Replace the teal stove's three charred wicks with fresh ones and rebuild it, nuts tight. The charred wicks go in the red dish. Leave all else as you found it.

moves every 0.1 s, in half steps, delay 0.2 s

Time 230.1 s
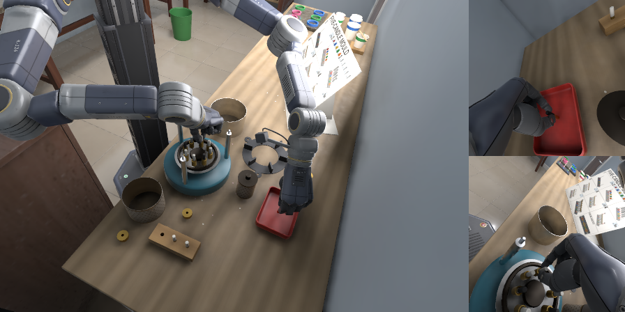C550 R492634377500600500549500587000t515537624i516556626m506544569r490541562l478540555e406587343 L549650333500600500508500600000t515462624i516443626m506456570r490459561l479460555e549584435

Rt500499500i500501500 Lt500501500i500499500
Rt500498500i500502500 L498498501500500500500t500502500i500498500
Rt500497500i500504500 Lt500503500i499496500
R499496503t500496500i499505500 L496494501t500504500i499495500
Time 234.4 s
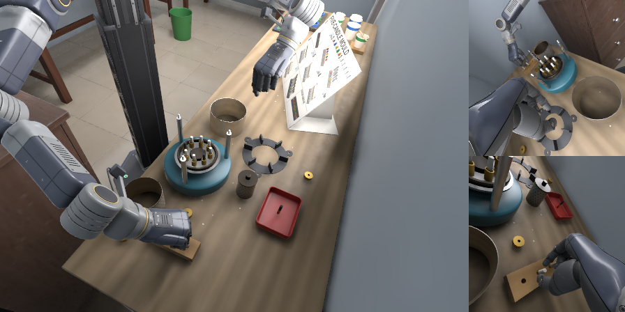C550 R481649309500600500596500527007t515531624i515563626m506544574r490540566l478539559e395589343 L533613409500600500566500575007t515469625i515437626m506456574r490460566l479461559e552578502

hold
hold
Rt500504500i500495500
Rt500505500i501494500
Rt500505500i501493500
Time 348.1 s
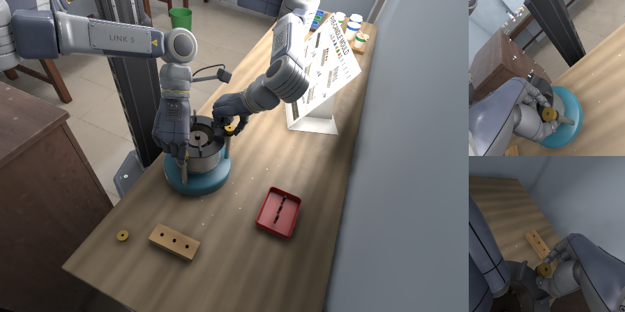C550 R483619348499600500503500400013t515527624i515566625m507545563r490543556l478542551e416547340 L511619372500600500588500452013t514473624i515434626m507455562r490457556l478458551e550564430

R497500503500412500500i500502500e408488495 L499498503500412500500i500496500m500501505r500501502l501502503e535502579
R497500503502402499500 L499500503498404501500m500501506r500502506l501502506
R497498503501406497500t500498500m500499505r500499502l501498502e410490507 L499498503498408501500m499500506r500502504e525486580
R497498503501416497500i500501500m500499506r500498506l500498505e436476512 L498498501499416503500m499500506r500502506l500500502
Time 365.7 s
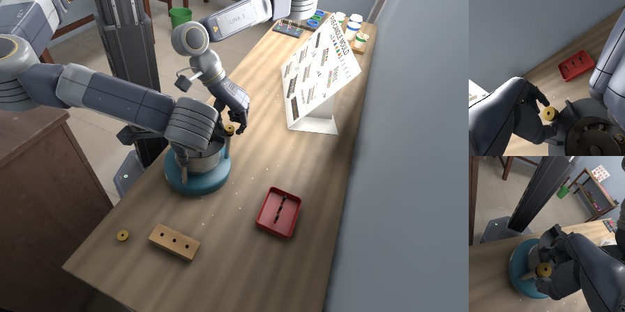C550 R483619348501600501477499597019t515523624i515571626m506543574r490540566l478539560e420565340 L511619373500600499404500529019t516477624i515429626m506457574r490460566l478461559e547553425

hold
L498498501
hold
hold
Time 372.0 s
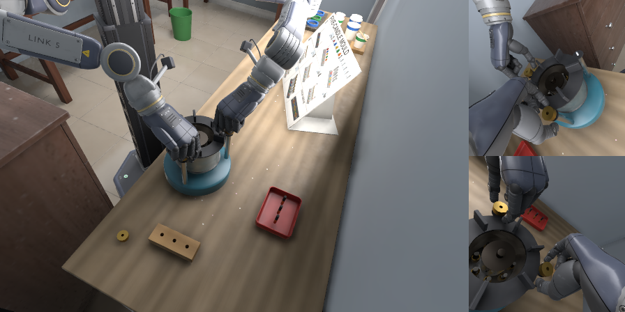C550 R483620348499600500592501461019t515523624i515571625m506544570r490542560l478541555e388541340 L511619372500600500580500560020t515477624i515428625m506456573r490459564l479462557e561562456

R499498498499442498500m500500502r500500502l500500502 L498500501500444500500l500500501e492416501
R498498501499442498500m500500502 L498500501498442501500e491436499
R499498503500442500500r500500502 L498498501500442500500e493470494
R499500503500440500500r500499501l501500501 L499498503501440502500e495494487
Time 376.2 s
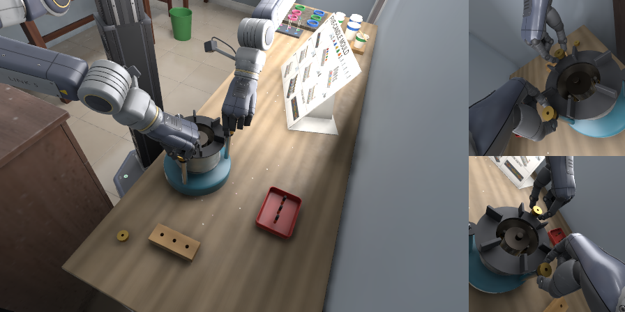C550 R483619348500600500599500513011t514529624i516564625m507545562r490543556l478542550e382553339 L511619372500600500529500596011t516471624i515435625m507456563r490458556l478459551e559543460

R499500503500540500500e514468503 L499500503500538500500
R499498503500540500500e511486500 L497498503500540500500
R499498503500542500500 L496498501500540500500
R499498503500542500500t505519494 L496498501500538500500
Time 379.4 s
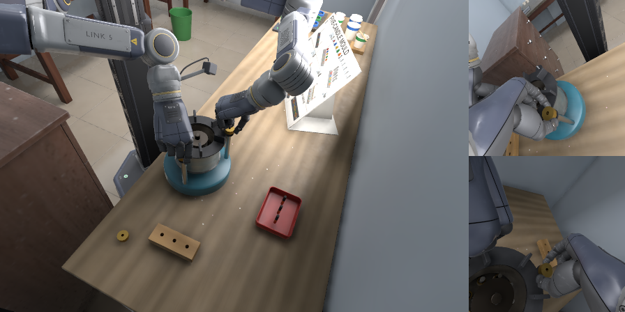C550 R484619348500600499533499405010t516529624i516564625m507545562r490543556l478542550e408545339 L511619372499600500596501472010t518470624i516435625m507455562r490457556l478459551e553566436

hold
hold
L496498501
Rt502514496i501486495 Lt498486496i501514496
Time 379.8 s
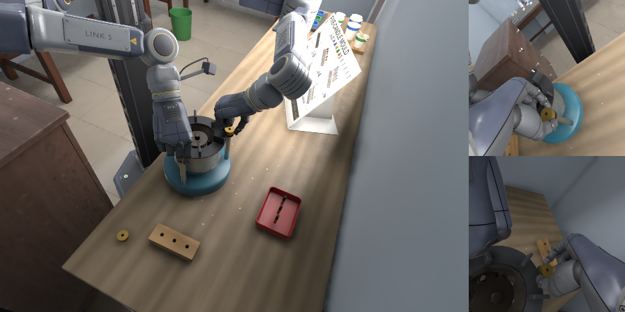C550 R483619348500600499533499405010t516529624i516564625m507545562r490543556l478542550e408545339 L511619372500600500592500462010t516470624i517436625m507455562r490457556l478459551e552564432

Rt501505499i501495499 Lt499495499i500505499
Rt500499500i500501500 Lt500501500i500499500
Rt501498500i501502500 Lt501502500i501498500
R500496500t501497500i500503500 L498496501t501502500i501496500
R500482500t500497500i500504500 L498480501t500503500i500495500
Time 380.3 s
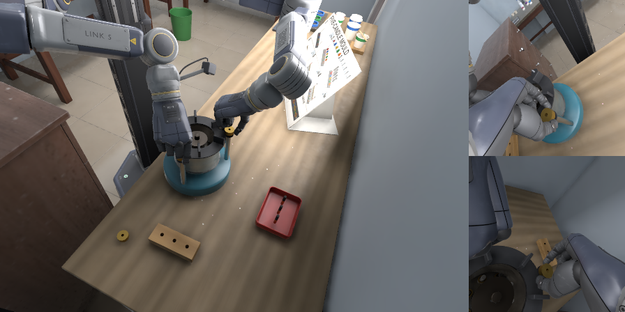C550 R483619348500600499533499405013t516527624i516565626m507545562r490543556l478542550e408544339 L511619372500600500592500462013t516473625i516435625m507455562r490457556l478459551e552564432

R498462501t500496500i500505500m500499505r500498504l500498504 L499462503t499505500m500501505r500502504l500501502
R496448501500498500500t499496500i499504500m500498507r500499503l500499503 L500452504500498500500i499497500m500501506r500501504l501502505
R494444500500492500500t499498500m500498507r500498506l501498505 L501448508500494500500i499498500m500500506r500502507l500501504
R482454488500482500500m499500506r500500504l501499503e450474505 L511456522502484499500t499501500m499500506e515476528
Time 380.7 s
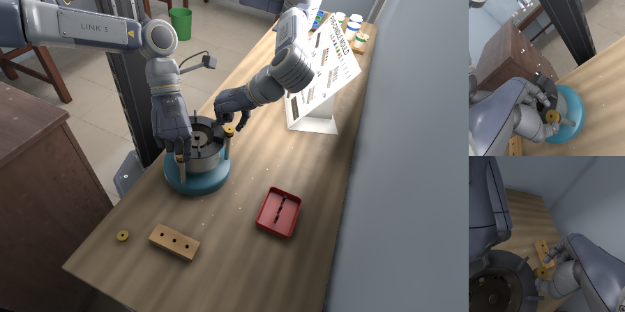C550 R483614348500600499532500405019t516523624i516570625m507544565r490542558l478541553e407543339 L511614372500600500592500462019t516477625i517430625m507455565r490459558l478459553e552563432

R469466471500472500500m499500505r500500504e422484505 L518470534500472500500i499499500m499501505r500500503l500500502e527480552
R462480463500468500500m500500502r500500502l500500502e406520501 L523482542500466500500m500501504r500500502e531492569
R459492460502464499500m500500502r500500502e403542504 L524488544500464500500r500500502l501500502e527498575
R460498458500462500500r500500502l500500502e404556508 L526492544500464500500r500500502e525500574
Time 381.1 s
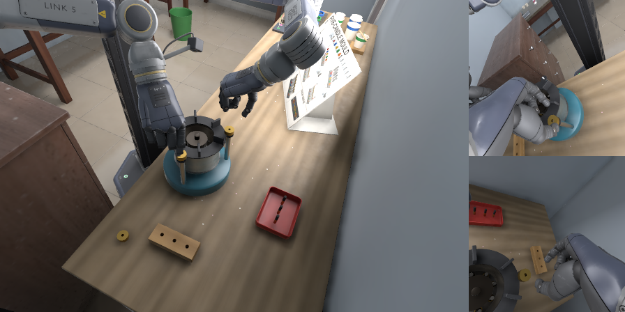C550 R478605343500600499547499412021t515522624i515572625m506543573r490541563l478540556e396538340 L514606377500600500597500476021t515478625i516428625m506456573r490460564l478460557e555558439

R461500460500462500500e413556513 L525496542500464500500l500500502e517500575
R462504463500464500500r500499501l501500501 L522498541500462500500l500500501e513502572
R463508465500464500500r500499501l501500501 L522498541500462500500
R463512467498462501500 L522500541500464500500l501501501
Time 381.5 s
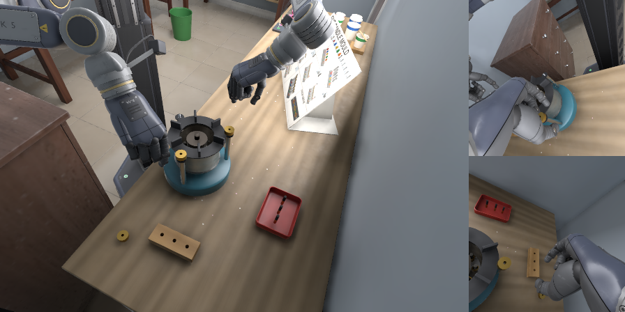C550 R470605334500600500570500428021t515522624i515572625m506543574r490541565l478539559e375548342 L520604386500600500600500504021t515478625i515428625m507457574r490460566l478460559e561558456

R466514468498462501500 L522500541500464500500
R469516469500462500500 L522502539500464500500
R469520469500462500500 L522504539500464500500
R471524470500462500500e488526507 L522506541500464500500e488486573
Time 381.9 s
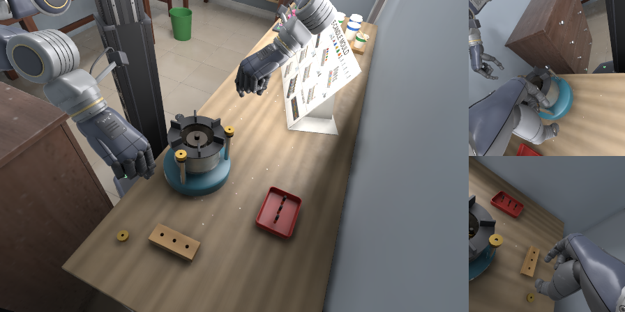C550 R463608327500600500587500450021t515522624i515572625m506543574r490540566l479539559e362554347 L525604395500600500595500532021t515478625i515428625m507457574r490460566l479461560e562558473

R473526474500462500500e488544509 L525508542500464500500e482482576
R473530476497464499500e494554507 L525514542500464500500
R474534478497462499500 L522522541500464500500
R477538481498462501500 L517532532500466500500
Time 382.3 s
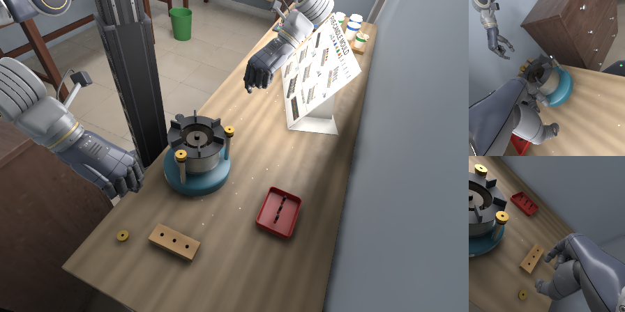C550 R457613320500600501597500476021t515522624i515572625m506543574r490540566l479539559e358562349 L530606404500600500582500557021t515478625i515428625m507457574r490460566l479461560e559557490

R480540482501462502500 L510536520500472500500
R483544485501462502500 L504524509500484500500
R486546486498462501500
R487548488498462501500e527526492
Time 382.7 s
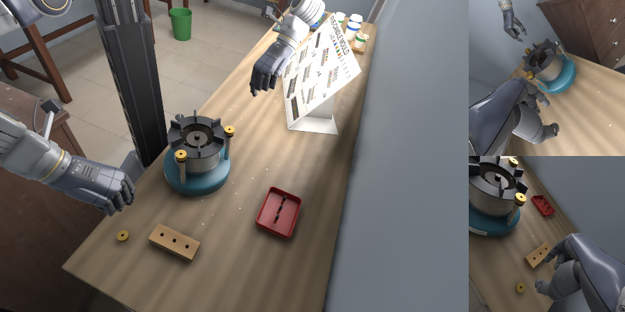C550 R452622315500600501600500504021t515522624i515572625m506543574r490540566l479539559e359572350 L533613409500600500567500574021t515478625i515428625m507457574r490460566l479461560e554559503

R487550490500464500500e531522490
R491554493500464500500e534522489
R492558497500462500500e537524490 L499500503
R495558498498464501500e542522488
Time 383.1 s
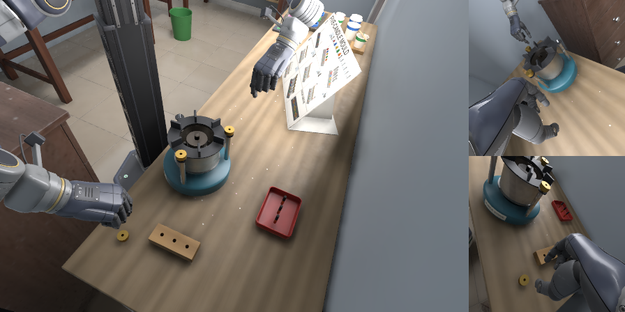C550 R450633313500600501595500532021t515522624i515572625m506543574r490540566l479539559e365579348 L533613409500600500566500575021t515478625i515428625m507457574r490460566l479461560e554560504

R497558497498468501500e543520490
R497552499500476500500e536518492
R498540501500486500500
R498520501
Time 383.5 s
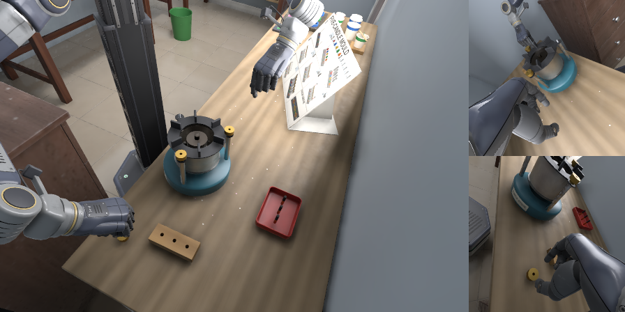C550 R449646312500600500584500555021t515522624i515572625m506543574r490540566l479539559e373584346 L533614409500600500566500575021t515478625i515428625m507457574r490460566l479461560e554560504

hold
R499498503
hold
R498502501
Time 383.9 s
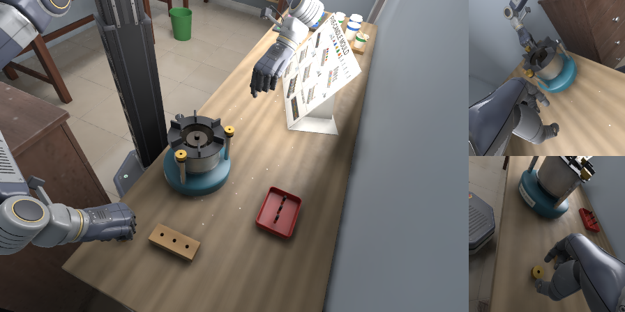C550 R449650312500600500581500558021t515522624i515572625m506543574r490540566l479539559e376586346 L533614409500600500566500575021t515478625i515428625m507457574r490460566l479461560e554560504

R498510501
R501518502
R501524502
R499524503
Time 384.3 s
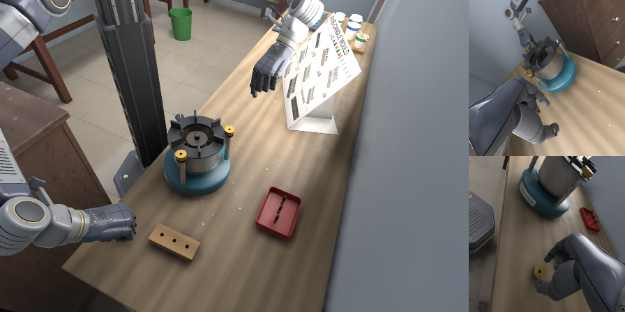C550 R449652312500600500581500558021t515522624i515572625m506543574r490540566l479539559e376586346 L533614409500600500566500575021t515478625i515428625m507457574r490460566l479461560e554560504

R499520503
R498516501
R500510500
R501502502
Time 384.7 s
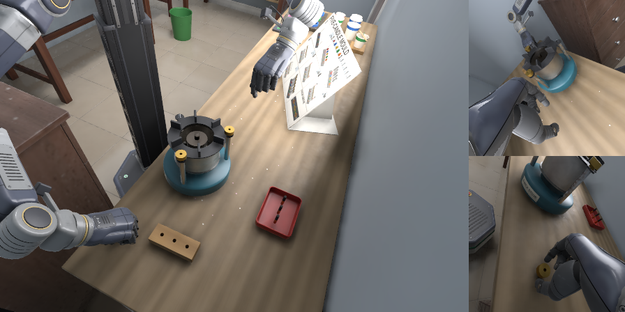C550 R449657312500600500581500558021t515522624i515572625m506543574r490540566l479539559e378589347 L533614409500600500566500575021t515478625i515428625m507457574r490460566l479461560e554560504

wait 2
Rt500504500i500495500
hold
Ri500495500
Rt500503501i500494500
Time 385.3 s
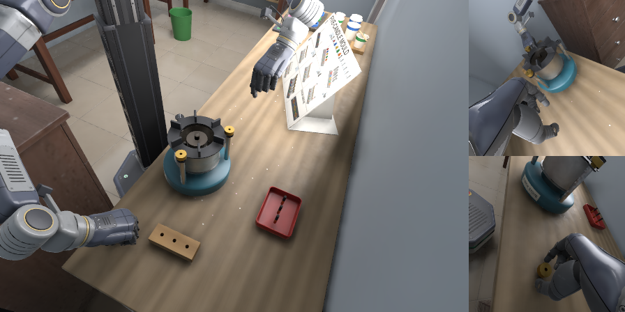C550 R449657312500600500581500558019t515523624i515571625m506543574r490540566l479539559e378590347 L533614409500600500566500575021t515478625i515428625m507457574r490460566l479461560e554560504

Ri500494500
Rt500504500
Rt500504498i501494498
Rt501512496i502486495m500500498r500500497l500500498
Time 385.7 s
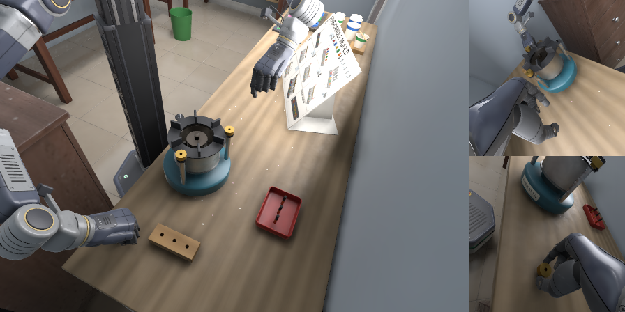C550 R449657312500600500581500558013t515527625i515567626m506543574r490540566l479539559e378590347 L533614410500600500566500575021t515478625i515428625m507457574r490460566l479461560e554560504

Rt501519494i503480493m500500497
Rt502521493i503480493m500500497r500500497l501500497
Rm500500497r500500497
Rm500500497r500500497l501501498
